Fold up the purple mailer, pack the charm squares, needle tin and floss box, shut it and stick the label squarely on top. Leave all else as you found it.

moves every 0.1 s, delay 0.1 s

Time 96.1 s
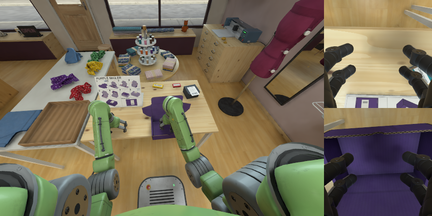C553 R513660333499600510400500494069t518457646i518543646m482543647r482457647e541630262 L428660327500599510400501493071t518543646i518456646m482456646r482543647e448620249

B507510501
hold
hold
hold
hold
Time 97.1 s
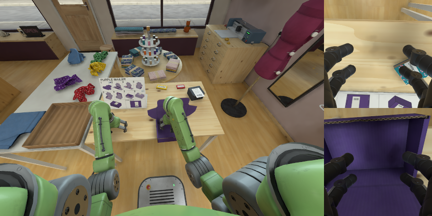C552 R512660333499599510400500494069t518457646i518543646m482543647r482457647e541630263 L428660328500599510400500493071t518543646i518456646m482456646r482543647e447620249

R503501500499500500500t500499500
R514508507494498499500t500494500i500506500m500506500r500494500
R524516514491496499500t500488500i500511500m500511500r500488500
R520518512t500484500i500516500m500516500r500484500
R509517507499499500500t500485500i500518500m500518500r500482500
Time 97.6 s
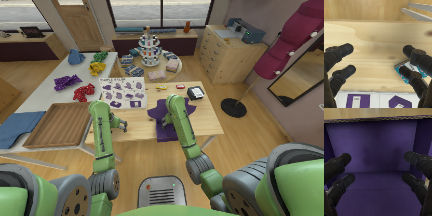C552 R517663336500600503400500491080t518452646i518548647m482548647r482452647e540629267 L427660328499599511400500493071t518543646i518456646m482456646r482543647e446620250

R502514503503500500500t500483500i500518500m500518500r500482500
R500514502504500500500t500482499i500518498m500518498r500482498
R499514502504500500500t500482495i500517495m500517495r500483495
R499514503503500500500t500485493i500517491m500517491r500483491
R500514503503500501500t500483489i500518489m500518489r500482489
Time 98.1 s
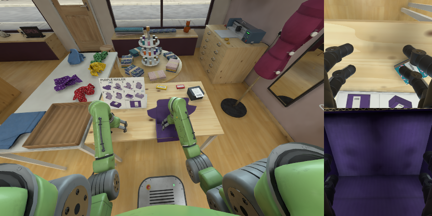C552 R519671339500600505401500490126t518423645i518576645m482576645r482424645e541634267 L427659328499599511400500493071t518543646i518456646m482456646r482543647e446620250

R500515503503500501500t500485489i500516490m500516490r500484490
R500514503504500500500r500490493
R500514503504500500500m500505496
R500514502504500501500
R500514503504500501500
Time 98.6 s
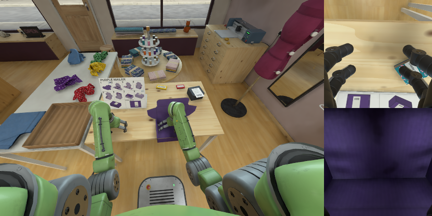C552 R519680341499599511401500490126t518404631i518596633m482596633r482404633e542638263 L427660328499599511400500493071t518543646i518456646m482456646r482543647e446620250

R500515503
R500515503503500500500
R500514503504500500500
R498513502504500501500
R488508500
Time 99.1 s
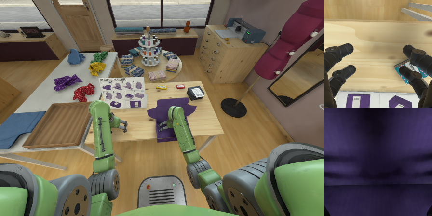C552 R518687343499599515401500490126t518404631i518596633m482596633r482404633e542640261 L427660328499599511400500493071t518543646i518456646m482456646r482543647e446620250

R476503497501500500500
R469500496
R467500496
R468499496
R469499496
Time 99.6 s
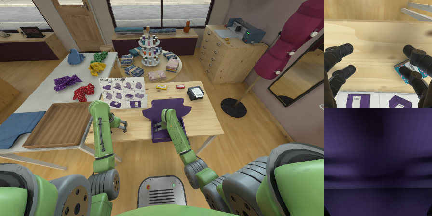C552 R507689343499598517401500490126t518404631i518596633m482596633r482404633e539640263 L427660328499599511400500493071t518543646i518456646m482456646r482543647e446620250

R469499496
R469500496
R468499496
R468499496
R469499496e486491507 Le500501501
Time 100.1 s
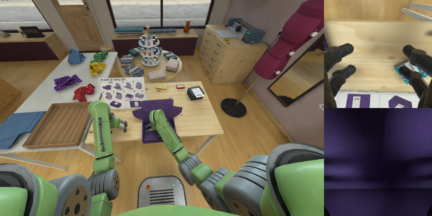C552 R490689341499598517401501490126t518404631i518596633m482596633r482404633e533638266 L427660328499599511400500493071t518543646i518456646m482456646r482543647e446620250

R469500495
R469499496
R469500496
R469499496
R470499497
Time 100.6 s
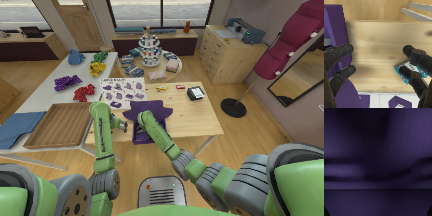C552 R474691340499598517401501490126t518404631i518596633m482596633r482404633e525635270 L427661328499599511400500493071t518543646i518456646m482456646r482543647e446621250

R473499502
R478498508
R487499515500501501500
R495499521
R500499525
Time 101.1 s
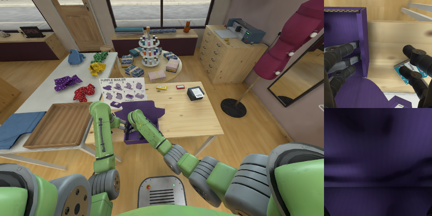C552 R462691342499599517400500490126t518404631i518596633m482596633r482404633e516630276 L427661328499599511400500493071t518543646i518456646m482456646r482543647e446621250

R500499525501501501500
R500499524
R500498524500501500500
R500498524500501500500
R500498523
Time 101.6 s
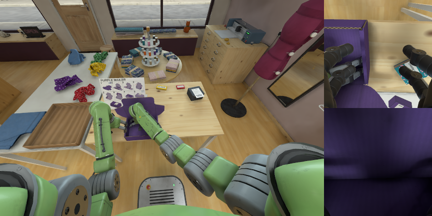C552 R461691357499599517400500492126t518404631i518596633m482596633r482404633e511621288 L427661328499599511400500493071t518543646i518456646m482456646r482543647e446621250

R501499515
R502498504
R504495488
R504493477
R503494480
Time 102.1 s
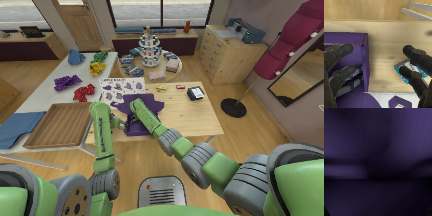C552 R461690360499598517400500493126t518404631i518596633m482596633r482404633e511620289 L427661327499599511400500493071t518543646i518456646m482456646r482543647e447621249

hold
hold
hold
hold
hold
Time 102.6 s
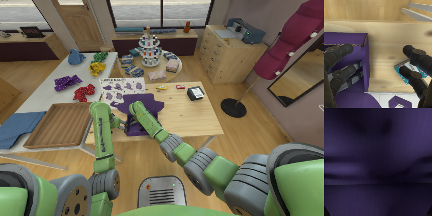C552 R462689356499598517400500493126t518404631i518596633m482596633r482404633e512623286 L427661328499599510400500493071t518543646i518456646m482456646r482543647e446621249

R501478491496500500500t500508506i500495502m500494504r500506504 L486498508499493500500t500506500i500495500m500495500r500506500
R502457484492500499500t500513510i500490507m500488508r500512508 L471499519498486499500t500511500i500489500m500489500r500512500
R501446481489501499500t500513510i500489507m500488508r500512508 L462499525497483499500t500516500i500484500m500484500r500516500
R503450480489501499500t500512508i500490507m500490507r500510507 L462500525497483499500t500515500i500482500m500482500r500518500
R513458473492500499500t500509505i500488507m500489507r500511507 L462499525498483500500t500517500i500482500m500482500r500518500
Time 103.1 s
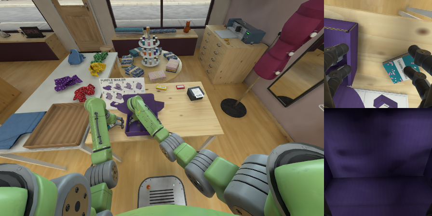C552 R462675351499600509400500493126t518415640i518588638m482587639r482413639e512621287 L417661334499600507402501478091t518554647i518447647m482447647r482553647e442618259

R525470466495500499500t500503502i500494504m500495504r500505504 L464500525498482500500t500513500i500484499m500484499r500516499
R537481465t500501500i500495503m500494503r500506503 L469504527498482500500r500510499
R546488472500500500500t500501500i500496502 L474508529498483500500t500507499
R553495484t500501500i500499500m500497501r500503501 L479514532498483500500t500503500
R555498495500500499500t500505502i500488504m500486505r500514505 L483517533499484500500
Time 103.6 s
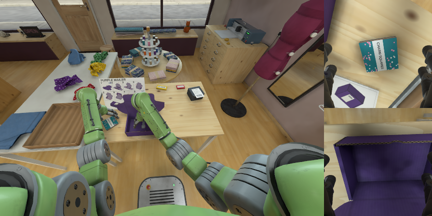C552 R478660335498600504400499493126t518423645i518577645m482576645r482424645e525625275 L399664350500600501415501447126t519575646i518425646m482425646r482575646e430610281

R556500500500500498500t500500501i500499501m500499500r500501500 L490512522500489501500
R557500500501500499500t500508503i500489504m500490503r500510503
R558500499501500499500t500499500i500504499m500506498r500494498 L501500499
R559499498501500499500
R558500499501500499500
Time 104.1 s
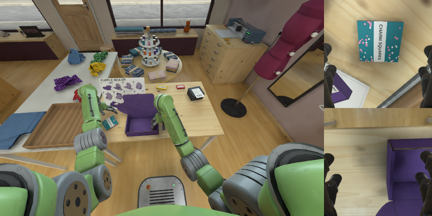C553 R504660335499600505400499493125t518429647i518570648m482569648r482431648e536627267 L395668357500600500423500437126t519575646i518425646m482425646r482575646e427608286

R557500501502500499500
R557501502
R557500501502500499500
R557500500
R557500499502500499500 L501499499500500500500
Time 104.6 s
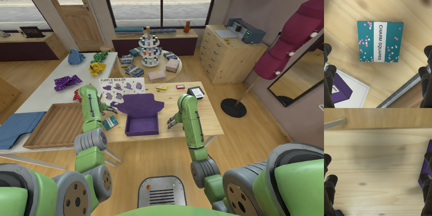C552 R532660336498600508400499493126t518424646i518575646m482575646r482425646e545628261 L395668357500600500423500437126t519575646i518425646m482425646r482575646e427609286

R558500499
R554499500502501499500
R535499500
hold
R502500499 L500499499
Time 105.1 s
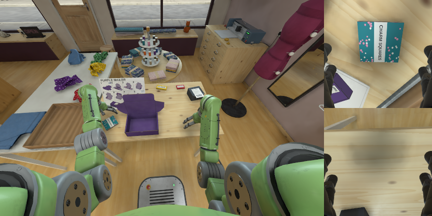C552 R558660336498599511400499494126t518424646i518575646m482575646r482425646e550628259 L395668357500600500423500437126t519575646i518425646m482425646r482575646e427608287

R500499499
hold
hold
R500500499
L500498499
hold
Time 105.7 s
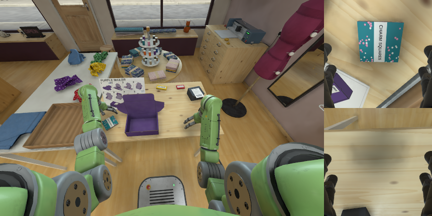C552 R558660336499599511400500494126t518424646i518575646m482575646r482425646e550628259 L395668357500600500423500437126t519575646i518425646m482425646r482575646e427608287

hold
hold
L498518498t500494500i500504501m500504501r500495501
L497537497
L497545497t500495500i500505501m500505501r500495500
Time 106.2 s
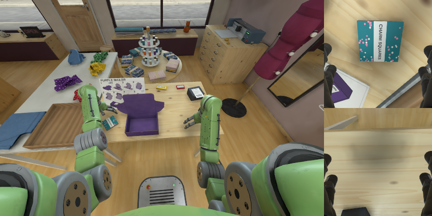C552 R558660336499599511400500494126t518424646i518575646m482575646r482425646e550628259 L394670357500600500423500437126t519573647i518426646m482426646r482574646e426609287

L498540499t500497500i500505500m500505500r500496500
L499531499t500497500i500505500m500505500r500496500
L500520498t500497500i500504500m500504500r500496500
L500509498t500498500i500504500m500504500r500496500
Lt500498500i500504500m500504500r500496500
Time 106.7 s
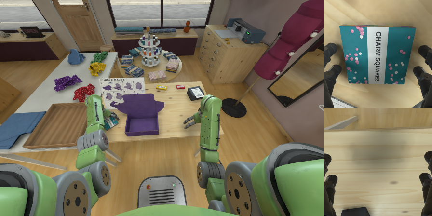C552 R558661336499599511400500494126t518424646i518575646m482575646r482425646e550628259 L393688356500600500423500437116t519566647i518434647m482434647r482566647e426614287

Lt500498500i500504500m500504500r500496500
Lt500497500i500504500m500504500r500496500
Lt500497500i500504500m500504500r500496500
Lt500497500i500504500m500504500r500496500
Lt500497500i500504500m500504500r500496500
Lt500497500i500504500m500504500r500496500
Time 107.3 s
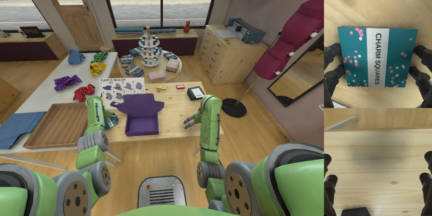C552 R558661336499599511400500494126t518424646i518575646m482575646r482425646e550628259 L393689356500600500423500437103t519560647i518441647m482441647r482558647e426615287

R500499499 Lt500497500i500504500m500504500r500496500
Lt500497500i500499500m500499500r500501500
Lt500496500i500499500m500499500
L501496500t500498500i500505500m500505500r500495500
L501492500t500494501i500516501m500516501r500486501
L501481500t500488501i500524500m500524500r500478500
L501469499t500485500i500524500m500524500r500477500
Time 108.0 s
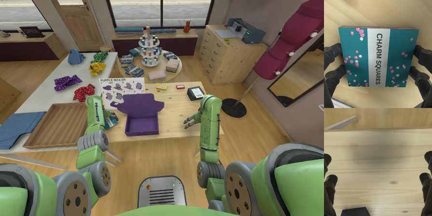C552 R558660336499599511400500494126t518424646i518575646m482575646r482425646e550628259 L393688357500600500423500437096t518557647i518444647m482444647r482556647e426615287

L501456498t500485500i500521500m500521500r500476500
L503451493499501499500
L510458480499504499500m500521500
L517471466499507500500i500521500
L525486458499510500500
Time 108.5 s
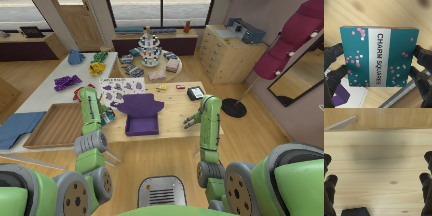C552 R558660336499599510400500494126t518424646i518575646m482575646r482425646e550628259 L395668353500600500421500438093t518555647i518446647m482446647r482555647e428610283

L532493458499511499500
L541499467499512499500
L548500478499512499500
L552501489499511500500e520505483
L554500496499510499500e517504490
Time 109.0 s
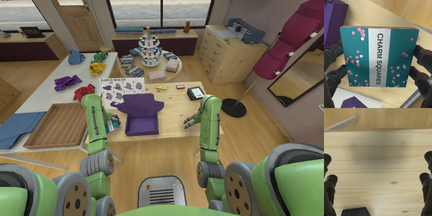C552 R558660337499599511400500494126t518424646i518575646m482575646r482425646e550628260 L412665337500600501411500454093t518555647i518446647m482446647r482555647e439615265

L556500499499511499500
L556500499499511499500
L555500499499510499500
L555500499500510499500
L554499502500511499500
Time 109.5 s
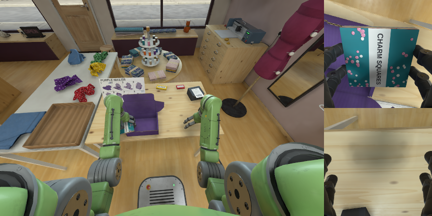C552 R558660336499599511400500494126t518424646i518575646m482575646r482425646e550628259 L440665336499600500404499471093t518555647i518446647m482446647r482555647e447616260

L551500508500512499500
L537500525500511499500
L522499538500510499500
L509498530500507499500
hold
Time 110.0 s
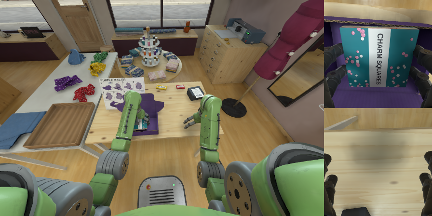C552 R557660337499599511400500494126t518424646i518575646m482575646r482425646e549628260 L461665345500600499401500490093t518555647i518446647m482446647r482555647e453614270

hold
hold
hold
hold
L499501501
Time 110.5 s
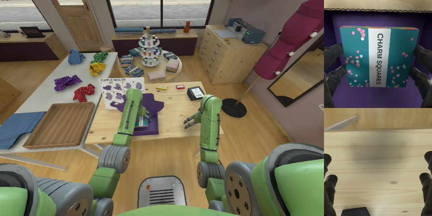C552 R558660336499599511400500494126t518424646i518575646m482575646r482425646e550628259 L462664348500600500400500493093t518555647i518446647m482446647r482555647e453613272

hold
hold
hold
hold
L500513500
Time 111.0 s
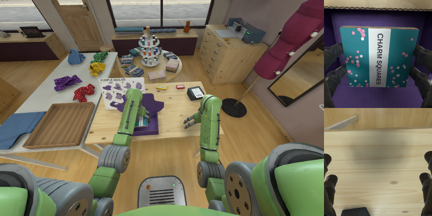C552 R558660336499599511400500494126t518424646i518575646m482575646r482425646e550628259 L462665348500600500400500493093t518555647i518446647m482446647r482555647e453613272

L499528502
L499536503
L499535503
L500533502
L500529501
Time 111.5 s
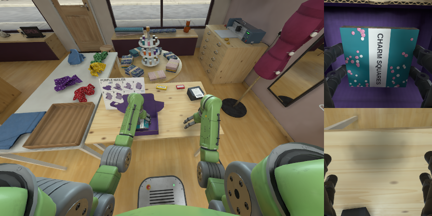C552 R558660336499599511400500494126t518424646i518575646m482575646r482425646e550628259 L462678349500600499400500493093t518555647i518446647m482446647r482555647e453618273

L500522500
L499514499
L500506499
hold
L500500499501500500500
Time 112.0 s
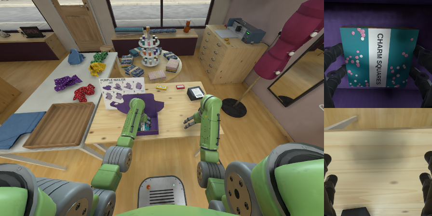C552 R558660336499599511400500494126t518424646i518575646m482575646r482425646e550628259 L462688350500600499400500493093t518555647i518446647m482446647r482555647e453621273

hold
hold
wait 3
L500498498
hold
hold
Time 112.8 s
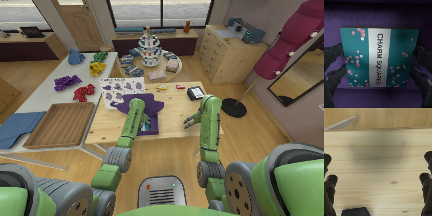C552 R558660336499599511400500494126t518424646i518575646m482575646r482425646e550628259 L462688350500600500400500493093t518555647i518446647m482446647r482555647e453622273

hold
R516497510499492499500t500508501i500494501m500494501r500506501 Lt500493501i500511501m500511501r500488501
R531494522498483499500t500513501i500489501m500489501r500511501 L500499500t500499500i500500501m500500501r500500501
R540492528498479499500t500513500i500488500m500488500r500512500 L500493500t500501500i500499500m500499500r500501500
R540492528499480499500t500509500i500489500m500489500r500511500 L501484500t500502500i500499500m500499500r500501500
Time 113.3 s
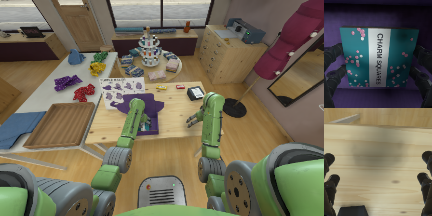C552 R564659341499600509402500483121t518432647i518569647m482569647r482431647e552626265 L462688350500600500400500493095t518556647i518445647m482445647r482556647e453622273

R540492526499480498500t500506500i500489500m500489500r500510500 L500469497t500502500i500499500m500499500r500502500e500494500
R539492526499480498500t500505500i500488500m500489500r500511500 L500457492t500502500i500498500m500498500r500502500
R539492526499480498500t500504500i500496500m500496500r500504500 L496450490t500507500i500492500m500492500r500508500
R539492526499480498500t500505500i500496500m500496500r500504500 L491452487t500508500i500491500m500491500r500508500
R539491527499479498500t500501500i500495500m500496500r500504500 L479459484500500500500
